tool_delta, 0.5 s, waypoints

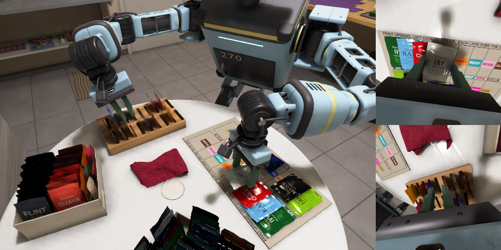R -187 440 551, 27 96 7, -88 27 -38, 19. L 153 515 383, 3 100 -6, -38 6 92, 63. Base. Camera 570, 0 66 75, 100 0 0

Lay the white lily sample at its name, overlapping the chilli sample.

R479523500500491486500 L498500508510497486497 B500500500
